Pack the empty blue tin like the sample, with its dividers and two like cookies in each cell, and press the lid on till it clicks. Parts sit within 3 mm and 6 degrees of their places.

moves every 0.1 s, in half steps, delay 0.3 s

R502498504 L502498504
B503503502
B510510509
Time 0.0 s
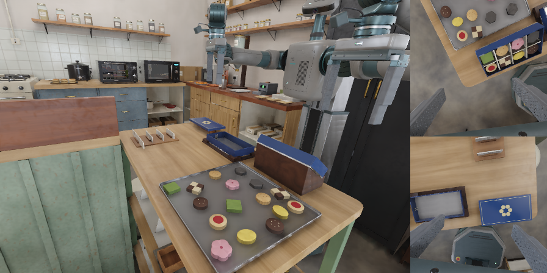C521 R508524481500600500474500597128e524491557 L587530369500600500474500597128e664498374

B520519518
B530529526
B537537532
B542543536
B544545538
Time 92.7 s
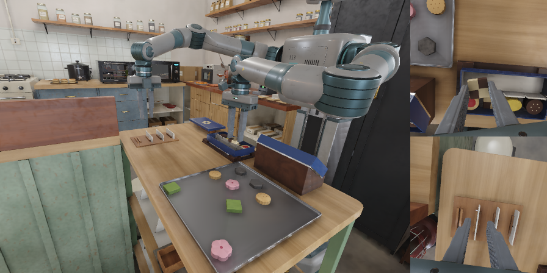C521 R436563463500600500586500551030e485472530 L530572431500600499433500574036e572513358

L508508513
hold
hold
hold
hold
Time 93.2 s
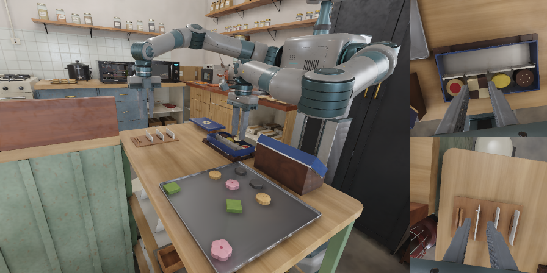C521 R435563463500600500586500551030e485472530 L535574442500600500448500586036e567516364

hold
L504500498
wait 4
L501510498e502500497
L501522498499502502500
L501528498
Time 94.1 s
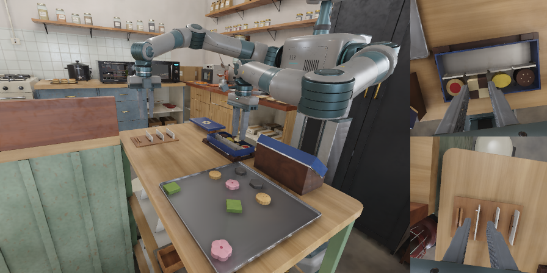C521 R436563463500600500586500551030e485472530 L535575442500600500448500586036e567516364

L501526498
L503518500
L503508500500500500505
hold
hold
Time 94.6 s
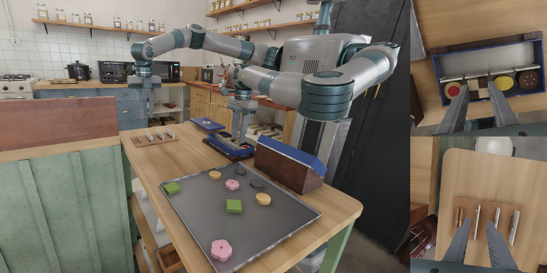C521 R435563463500600500586500551030e485473530 L535579442500600499449500586036e568517364

hold
L502498501500500500505
L502498501500500500505
L502498501500500500497
hold
hold
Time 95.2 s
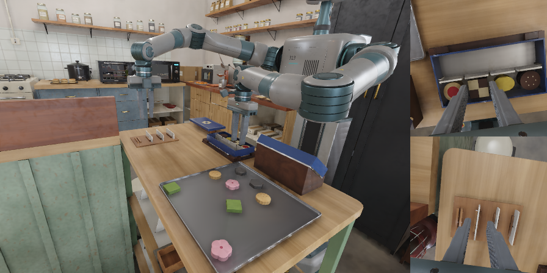C521 R436563463500600500586500551030e485472530 L535580442500600500449500586041e568518364

L501484498
L500470490
L489464456
L480470417500500500510
L472480380
L471486360502502501500
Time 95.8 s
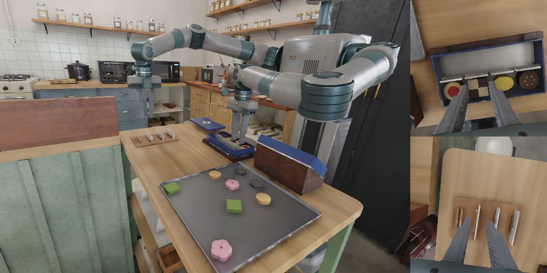C521 R435563463500600500586500551030e485473530 L535578442500600500449500586038e568517364

L477492352
L486498349
L498502352
L509506362497502500500
L513512390
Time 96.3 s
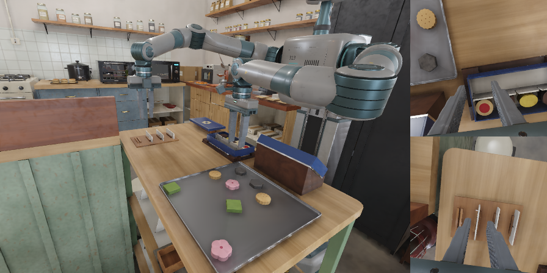C521 R435563463500600500586500551030e485473530 L530574420500600500450500586048e579512352

L515514423e549496471
L511512456
hold
L503500495500500500500
hold
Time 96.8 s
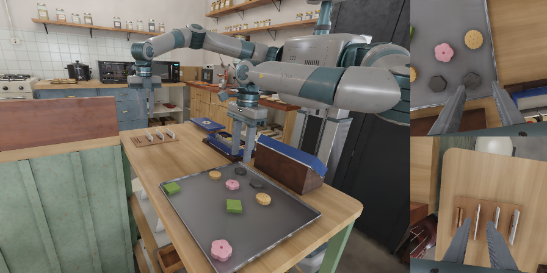C521 R436563463500600500586500551030e485472530 L530576395500600500451500587048e595511341

L502498501
hold
L502510501
L500532503
L499548504
L499552504
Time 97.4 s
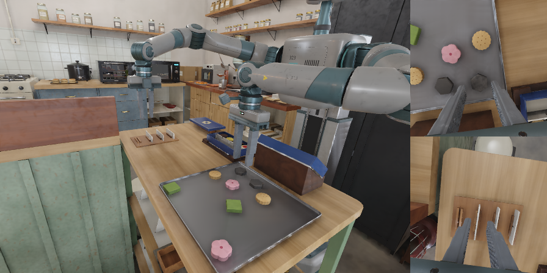C521 R436563463500600500586500551030e485472530 L531577392500600500451500587048e597511339

L500540503
L502524501
hold
hold
hold
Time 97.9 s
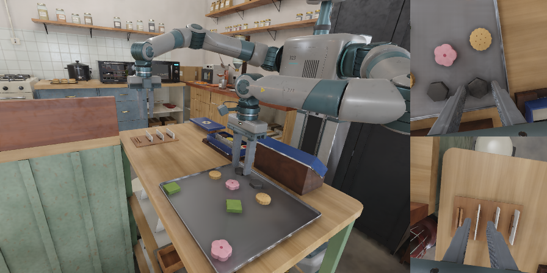C521 R436563463500600500586500551030e485472530 L531585393500600500451500587048e597515340

L502498501500500500485
hold
hold
hold
hold
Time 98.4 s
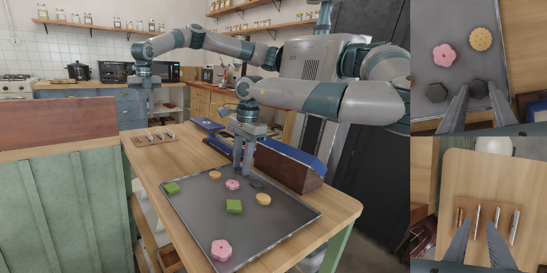C521 R436563463500600500586500551030e485472530 L531586393500600500451500587036e597516340

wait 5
L502482501
L502464504
L497436515
L493420534
L482428571
L472452603e414478550
L466476630500498500500
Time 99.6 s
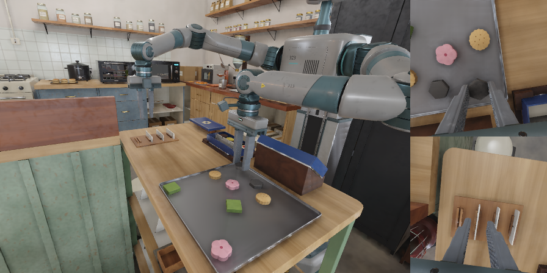C521 R436563463500600500586500551030e485472530 L530580394500600500451500587036e597514340

L463490637
L462496642
L462496642500498500500
L464498643
L465498641
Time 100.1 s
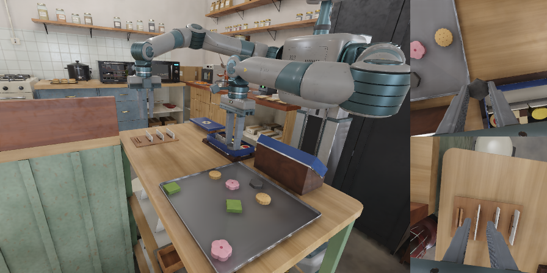C521 R436563463500600500586500551030e485472530 L525573412500600500450500587036e582510349

L465502637
L468506626502498501500e427504601
L475512599e447506580
L485516567
L492512536
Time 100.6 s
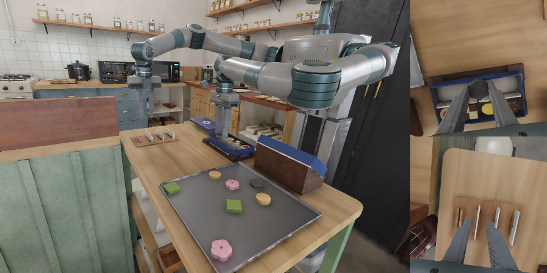C521 R435563463500600500586500551030e485472530 L517573443501600499449501586036e562512369

hold
hold
hold
hold
L502520501
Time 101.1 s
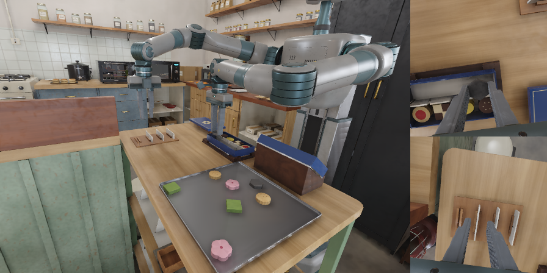C521 R435563463500600500586500551030e485472530 L513575454500600500448500586036e555513381

L502542501
L502554501
L503550500
L503532500
L503516500499498502504
hold
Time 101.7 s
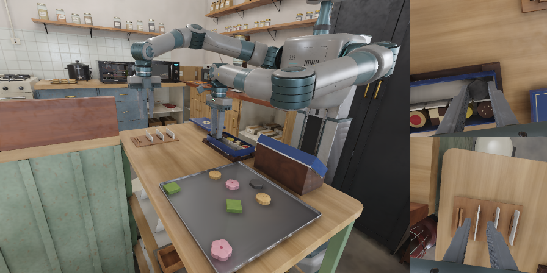C521 R435563463500600500586500551030e485472530 L513580455500600500449500586036e555516381

hold
hold
hold
hold
hold
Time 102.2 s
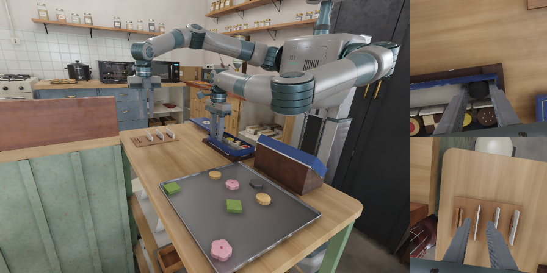C521 R435563463500600500586500551030e485472530 L513584455500600500448500585040e556519381

L504498498
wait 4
L501484498
L501464498
L499428492
L497404481
L482408446
